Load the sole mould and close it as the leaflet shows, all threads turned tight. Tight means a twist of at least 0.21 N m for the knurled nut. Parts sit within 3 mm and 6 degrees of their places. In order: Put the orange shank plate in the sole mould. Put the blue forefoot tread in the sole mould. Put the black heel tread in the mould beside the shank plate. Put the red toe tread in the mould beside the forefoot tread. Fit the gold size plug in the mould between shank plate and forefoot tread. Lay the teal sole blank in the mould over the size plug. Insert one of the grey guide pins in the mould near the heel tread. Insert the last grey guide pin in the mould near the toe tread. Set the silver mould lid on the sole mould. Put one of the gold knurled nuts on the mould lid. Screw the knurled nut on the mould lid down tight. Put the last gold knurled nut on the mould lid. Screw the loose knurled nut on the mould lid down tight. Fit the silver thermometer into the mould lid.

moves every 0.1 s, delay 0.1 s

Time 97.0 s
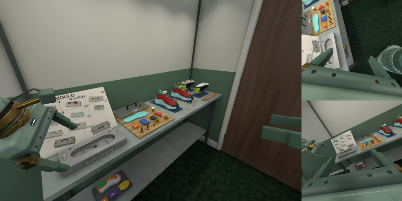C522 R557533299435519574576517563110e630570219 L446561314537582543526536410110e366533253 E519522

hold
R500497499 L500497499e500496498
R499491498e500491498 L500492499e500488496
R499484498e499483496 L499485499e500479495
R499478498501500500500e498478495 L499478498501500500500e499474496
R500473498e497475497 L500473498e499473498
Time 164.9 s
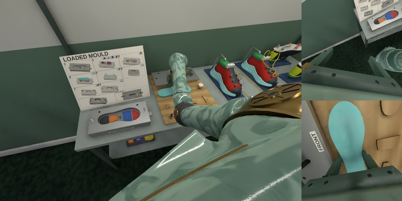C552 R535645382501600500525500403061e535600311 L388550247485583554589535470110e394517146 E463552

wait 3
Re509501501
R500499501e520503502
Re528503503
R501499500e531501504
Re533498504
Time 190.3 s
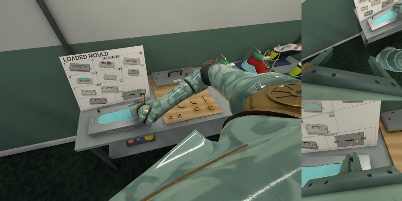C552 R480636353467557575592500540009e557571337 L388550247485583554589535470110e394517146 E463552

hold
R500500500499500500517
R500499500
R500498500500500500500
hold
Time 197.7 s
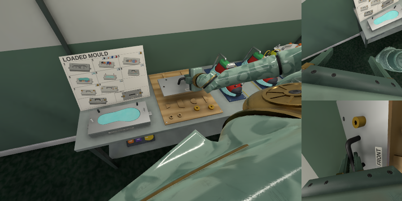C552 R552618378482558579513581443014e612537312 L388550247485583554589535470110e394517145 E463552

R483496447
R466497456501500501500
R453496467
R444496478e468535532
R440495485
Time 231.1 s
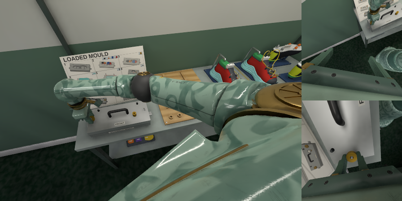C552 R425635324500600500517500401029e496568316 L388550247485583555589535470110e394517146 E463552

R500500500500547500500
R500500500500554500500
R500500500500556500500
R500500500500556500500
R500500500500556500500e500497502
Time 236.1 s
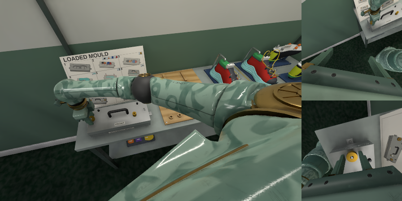C552 R425636324500600501476499597041e496569316 L388550247485583554589535470110e394517146 E463552

R500500500500546500500
R500500500500555500500
R500500500500555500500
R500500500500556500500
R500500500500557501500e501498502
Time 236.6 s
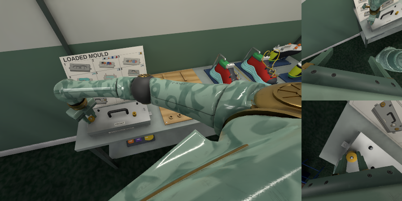C552 R425636324501600501564499577029e496570315 L388550247485583554589536470110e394517146 E463552

R500500500500556500500
R500500500500556500500
R500500500500555500500
R500500500500556500500
R500500500500556500500
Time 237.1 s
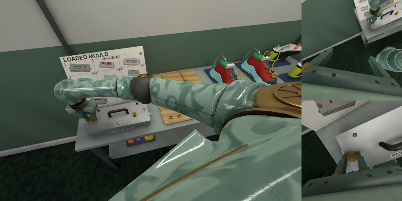C552 R425636324500600500600500496029e496569316 L388551247485583554589535470110e394517146 E463552

R501500500500554500500e501498503
R501500500500541500500
R501500500500527500500
R500500500500520500500
R500500500500518500500
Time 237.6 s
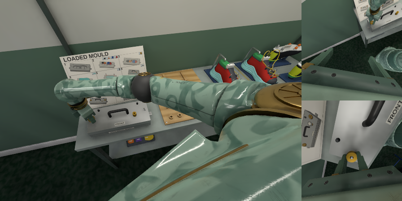C552 R425636324500600500571500429029e496569316 L388550247485583555589535470110e394517146 E463552

R500500500500518500500
R501500500500521500500
R501500500500533500500
R501500500500547500500
R501500500500554500500
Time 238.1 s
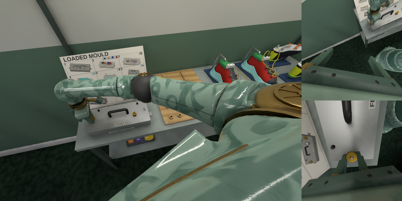C552 R425636324500600500520500402029e496569316 L388550247485583554589535470110e394517146 E463552

R501500500500556500500
R501500500500556500500e499497502
R501500500500556500500
R501500500500556500500
R500500499500556500500
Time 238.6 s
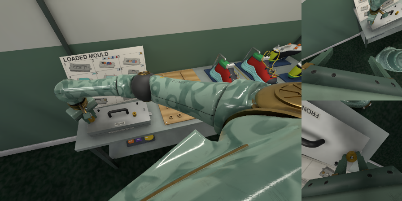C552 R425636324500600501434500425029e496568317 L388550247485583554589535470110e394517146 E463552

R500500499500556500500
R500500499500556500500
R501500500500555500500
R501500500500556500500
R500500499500556500500e499496501
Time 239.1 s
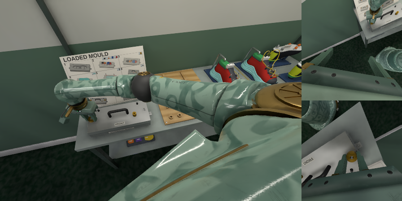C552 R425636324500600501404500526029e497568316 L388550247485583554589535470110e394517146 E463552

R500500499500552500500
R500500499500533500500
R500500499500513500500
hold
hold
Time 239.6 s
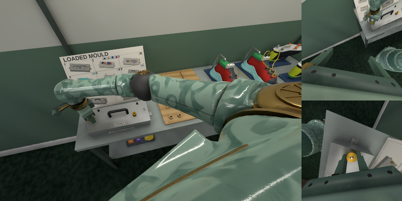C552 R425636324500600501428500570029e496567317 L388550247485583554589535470110e394517146 E463552

R500500500500479500512
R500500500500458500500
R501500500500449500500
R501499500500448500500
R501499500500448500500
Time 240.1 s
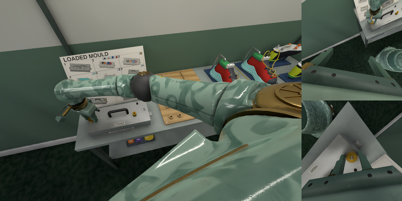C552 R425636324500600501402500520041e496568317 L388550247485583554589535470110e394517146 E463552

R500499500500448500500
R500500500500449500500
R500500500500449500500
R500500500500449500500e499498501
R500499500500448500500
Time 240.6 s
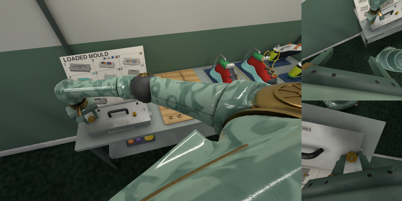C552 R425636324500600500427500432041e496569316 L388550247485583554589535470110e394517146 E463552

R501499500500448500500
R501500500500449500500
R501500500500449500500
R500499499500449500500
R500499499501449500500
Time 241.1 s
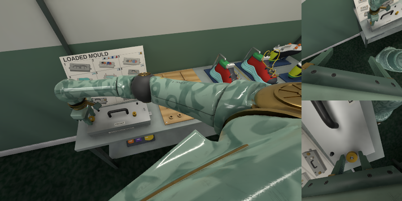C552 R425636324500600500512500401041e496569316 L388550247485583554589535470110e394517146 E463552

R500500500501449500500
R501500500500449500500
R500500500500448500500e500498501
R500500500500448500500
R500499500500452500500
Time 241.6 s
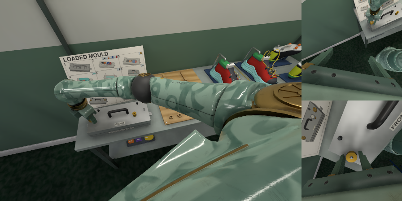C552 R425636324500600501588500452041e496569316 L388550247485583554589535470110e394517146 E463552

R500499500500470500500
R501500500500489500500
R501500500500498500500
hold
hold
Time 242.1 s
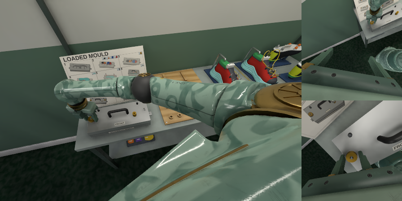C552 R425636324500600501599500487041e496569316 L388550247485583554589535470110e394517146 E463552

R500499500500523500460
R500499500500546500500
R500500500500556500500
R500500500500556500500
R500500500500556500500e500497501
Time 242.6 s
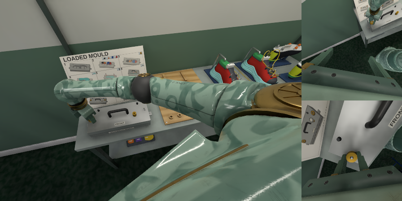C552 R425636324500600500572500430031e496569316 L388550247485583555589536470110e394517146 E463552

R500500500500556500500
R500500500500556500500
R500500500500556500500
R500500500500557500500
R500500500500557500500
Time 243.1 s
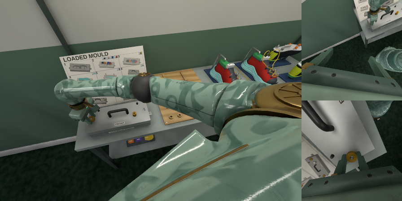C552 R425636324500600500478500403031e496569316 L388550247485583554589535470110e394517146 E463552

R500500500500556500500
R500500500500554500500e500497502
R500500500500543500500
R500500500500533500500
R500500500500527500500
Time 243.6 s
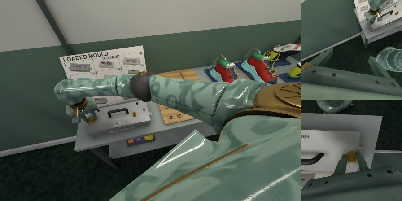C552 R425636324500600500410500457031e496568316 L388550247485583554589535470110e394517146 E463552

R500500500500526500500
R500500500500526500500
R500500500500525500500
R500500500500525500500
R500500500500525500500
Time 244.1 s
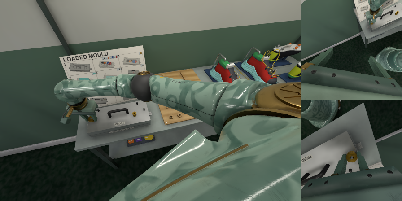C552 R425636324500600500400500504031e496568317 L388550247485583555589536470110e394517146 E463552

R500500500500525500500
R500499500500526500500
R500499500500526500500
R500499499500525500500
R500500499500519500500
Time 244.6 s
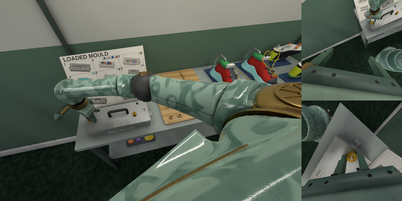C552 R425636324500600500414500551032e496568316 L388550247485583554589535470110e394517146 E463552

R500500500500513500500
R501500500500509500500
R501500500500508500500e500496501
R501500500500508500500
R501500500500508500500
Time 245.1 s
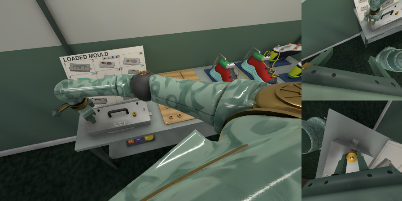C552 R425636324500600500426500567030e496567317 L388550247485583555589536470110e394517146 E463552

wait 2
R500499500500501500500
hold
R500499500500497500512
R500499500500478500500
R501500499500457500500
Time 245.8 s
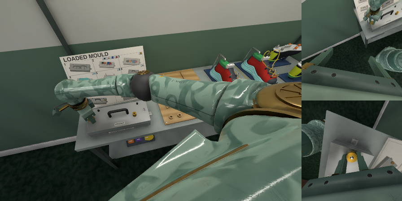C552 R425636324500600500427500569040e496567317 L388550247485583554589535470110e394517146 E463552

R501500499500446500500
R501500500500444500500
R500499500500444500500
R500500500500444500500
R500500500500443500500
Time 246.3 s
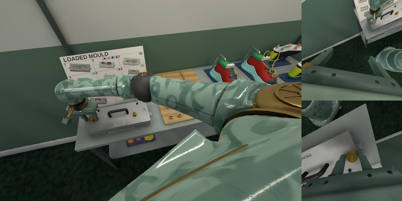C552 R425636324500600500403500474041e496569316 L388550247485583554589535470110e394517146 E463552

R500499500500447500500
R500499500500466500500
hold
hold
hold
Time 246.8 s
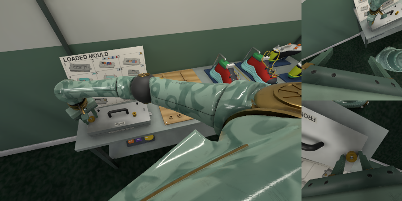C552 R425636324500600500436500424041e496569316 L388550247485583554589535470110e394517146 E463552

R501500500501510500460e500497503
R501500500501520500500
R500499500500525500500
R500500500500500500500
hold
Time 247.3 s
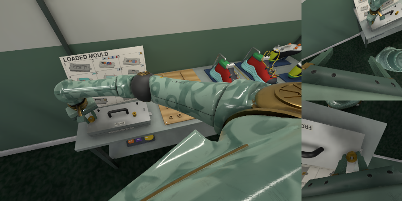C552 R425636324501600501419501441030e496568316 L388550247485583554589535470110e394517146 E463552

hold
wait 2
R501500499500500500500
R501500499500505500500
R501500499500510500500
R501500499500508500500
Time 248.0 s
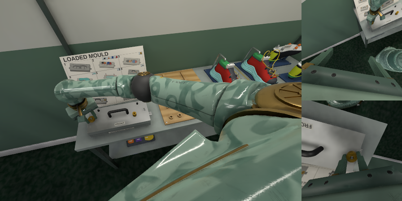C552 R425636324500600501422501437030e496568316 L388550247485583554589535470110e394517146 E463552

R500500500
hold
hold
R500500500500502500517
hold
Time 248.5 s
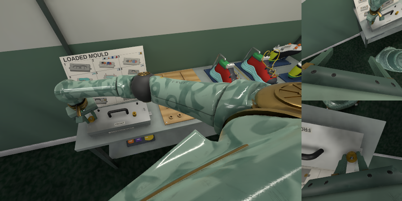C552 R425636324500600501420501440029e496568316 L388550247485583555589535470110e394517146 E463552

hold
R500499500
hold
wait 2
R502485500500499500500
R506471500500498500500
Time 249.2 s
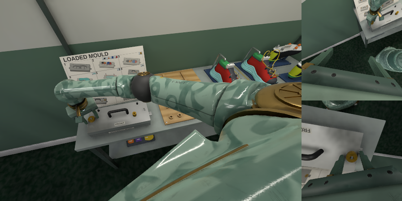C552 R425636324500600501419501442046e497568317 L388550247485583554589535470110e394517146 E463552

R521465504500496500500
R539469507500493500500
R554480510500491500500
R561493510499490499500
R563499510499490499500
